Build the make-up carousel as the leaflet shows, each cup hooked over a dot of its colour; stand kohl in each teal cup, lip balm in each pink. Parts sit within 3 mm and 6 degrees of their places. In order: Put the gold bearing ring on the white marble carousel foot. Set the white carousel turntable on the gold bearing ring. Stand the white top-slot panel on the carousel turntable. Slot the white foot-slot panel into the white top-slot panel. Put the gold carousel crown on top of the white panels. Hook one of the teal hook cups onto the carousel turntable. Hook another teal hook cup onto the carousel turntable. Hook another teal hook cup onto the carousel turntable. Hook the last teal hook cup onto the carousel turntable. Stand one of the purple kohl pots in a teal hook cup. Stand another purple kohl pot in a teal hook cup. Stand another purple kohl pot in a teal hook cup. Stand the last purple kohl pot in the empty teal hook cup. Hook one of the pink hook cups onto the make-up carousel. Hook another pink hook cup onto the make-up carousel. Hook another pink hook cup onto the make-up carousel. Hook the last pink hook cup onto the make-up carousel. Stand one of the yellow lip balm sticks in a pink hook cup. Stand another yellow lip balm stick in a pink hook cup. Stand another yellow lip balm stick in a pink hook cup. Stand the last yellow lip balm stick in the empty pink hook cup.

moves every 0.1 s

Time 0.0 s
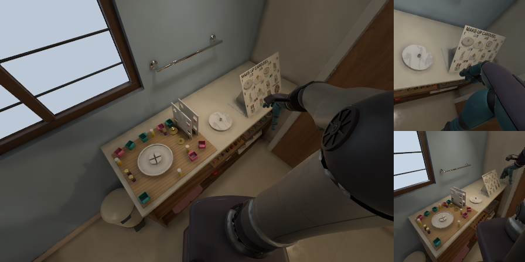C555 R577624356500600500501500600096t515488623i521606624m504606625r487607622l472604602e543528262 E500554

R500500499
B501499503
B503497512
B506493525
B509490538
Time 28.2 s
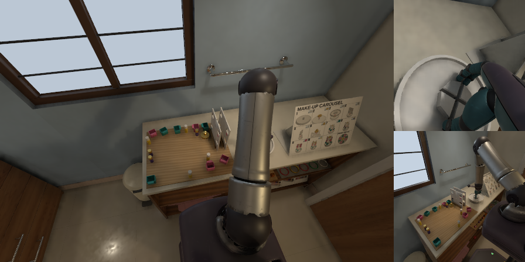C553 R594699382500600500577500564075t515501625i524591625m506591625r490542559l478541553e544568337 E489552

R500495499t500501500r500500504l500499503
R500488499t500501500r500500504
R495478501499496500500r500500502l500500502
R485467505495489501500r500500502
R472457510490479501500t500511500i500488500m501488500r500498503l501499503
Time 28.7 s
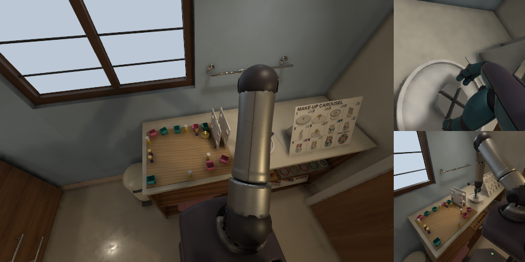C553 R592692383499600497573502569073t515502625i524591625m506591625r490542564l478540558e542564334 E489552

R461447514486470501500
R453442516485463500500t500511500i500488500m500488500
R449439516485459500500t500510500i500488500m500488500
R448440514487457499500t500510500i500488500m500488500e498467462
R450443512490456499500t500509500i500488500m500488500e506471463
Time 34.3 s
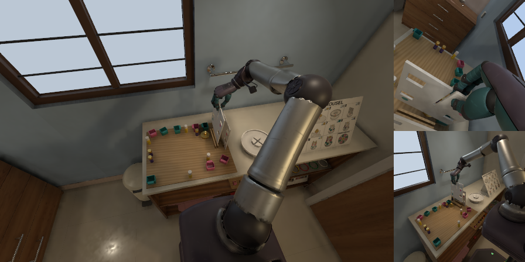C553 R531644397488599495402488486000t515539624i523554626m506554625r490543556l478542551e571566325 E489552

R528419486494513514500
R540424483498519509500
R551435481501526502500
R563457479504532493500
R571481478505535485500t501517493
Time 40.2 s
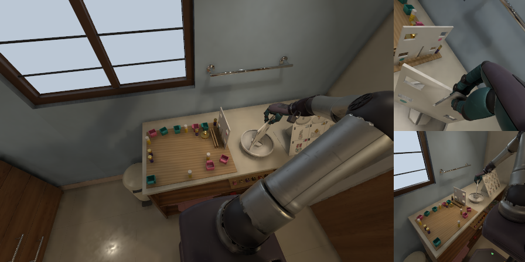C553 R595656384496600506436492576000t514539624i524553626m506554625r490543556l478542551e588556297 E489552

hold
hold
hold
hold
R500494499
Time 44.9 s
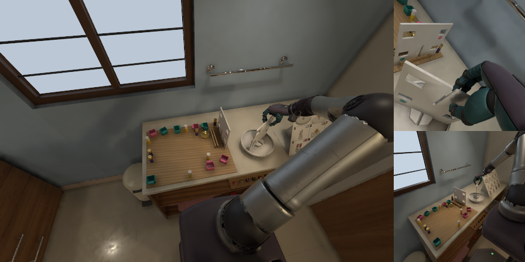C553 R597659386492600503436493577018t515530624i524563625m506563625r490540562l478539556e590559300 E489552

R492475500500496499500
R481468502500491498500t500502500i500498500m500498500r500501502l501500502
R461468507499480497500t500504499i500499500m500498499l501500501
R442474512498469496500t500502500m500498500
R427486518497461497500t500504499i500499500m500498499
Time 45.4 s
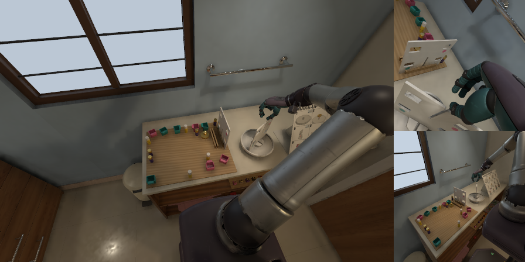C553 R587649388495600501424495565014t515533624i524562625m506561625r490540565l479539559e584555302 E489552

R420497522497457497500t500500501m500500501
R418507526497456496500t500503500i500498500m500499500
R419513528498456495500t500498501i500500501m500501501
R426517527500460495500
R435519524502465497500t500498500i500501500
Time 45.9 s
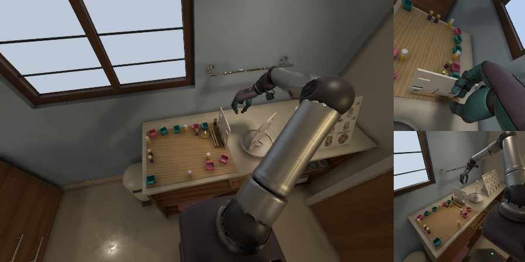C553 R556651398502600496401502510013t515533624i524561626m506561626r490540566l479539559e575563320 E489552

R450518518503473501500
R463516512503480503500
R478511507502488504500
R489506503
R496502500501498501500
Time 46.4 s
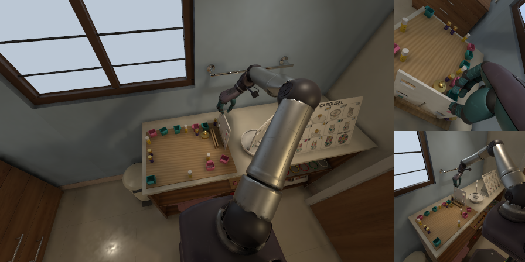C553 R542657403500600500402500483014t515532624i524562625m506562626r490540566l479539559e571572330 E489552

hold
hold
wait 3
R501499499
hold
hold
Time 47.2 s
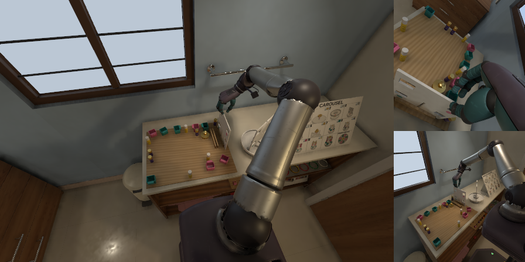C553 R541657403500600500402500482014t515532624i524562625m506562626r490540566l479539559e571572330 E489552

hold
R500500499
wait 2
R499506498500499500500
R498513497
R498521497
R498525497
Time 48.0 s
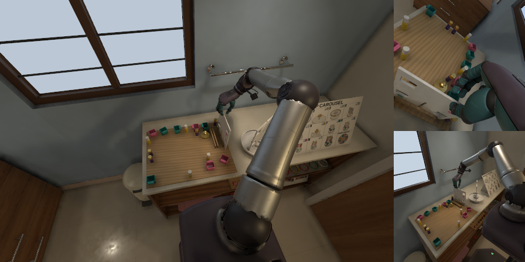C553 R541659403500600500402500482014t515532624i524562625m506562626r490540566l479539559e571573331 E489552

R499525498
R499522499t500505500i500495500m500494499
R500514499
Ri500495500
R500502499t500504500i500495500m500496500
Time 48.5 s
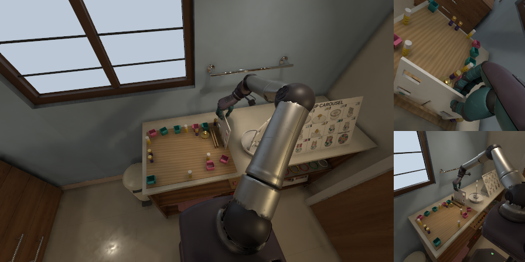C553 R541668403500600500402500482005t515537624i524557625m506556625r490540566l479539559e572577333 E489552

Rt500504500i500495500m500496500
Rt500499500i500494500m500501500
Rt501506498i499497499m500498499
Rt501514495i498495497m500496497r500500497l500500498
Rt502521492i498493496m500492496
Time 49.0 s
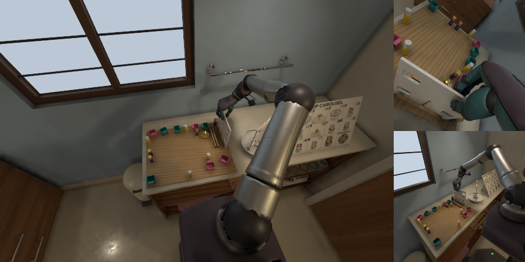C553 R541669403500600500402500482001t515538624i524554626m506554625r490540565l479539559e572577333 E489552

Rt502518493r500500497l501500497
Ri498491496r500500497
Rl501501497
Rr500500497
R500496498
R500491498r500501497l500500498
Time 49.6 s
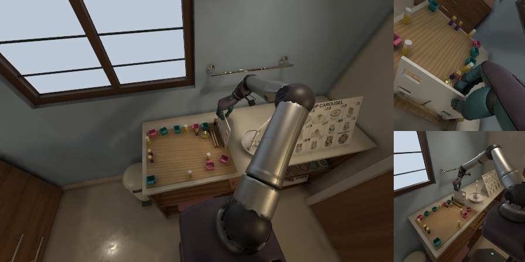C553 R541668403500600500402500482000t515539624i524554625m507554624r490540559l479540554e572577333 E489552

R500482499
R500473499
R500462499r499501498l500501498
R499453499
R500452498501506499500
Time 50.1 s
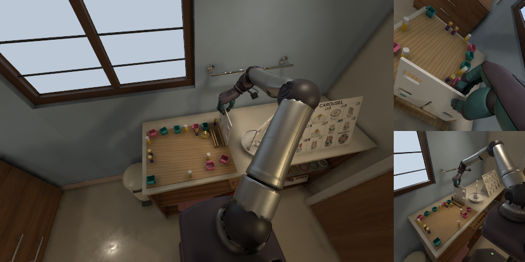C553 R541656403500600500402500482000t515539624i524554625m507554624r490542556l479541551e571572330 E489552

R502460497504518498500m499492497r500502499l500501499
R505468495506530496500
R508472494507539496500
R511471493507543495500
R514469493507545495500
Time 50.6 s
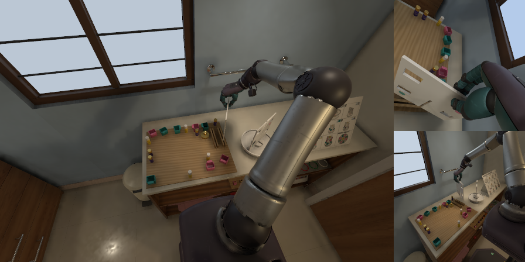C553 R544643402507600507403505526000t515539624i524554625m507554625r490543556l478542551e569555317 E489552

R518465492506545495500
R522461490505545496500
R528456488503545497500
R533451486503546498500
R538448484503546499500
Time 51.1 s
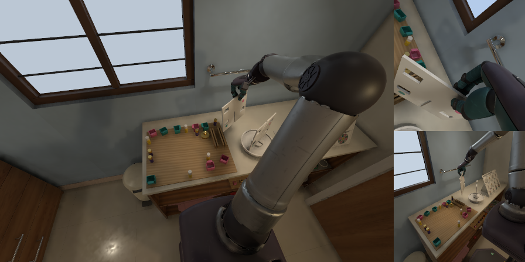C553 R553629399515599505433507574000t515539624i524554625m507554625r490543556l478542551e557539298 E489552

R543447481503546500500
R548449478503546500500
R553453474503546499500
R555462472502546500500
R554472471502545502500m499491496
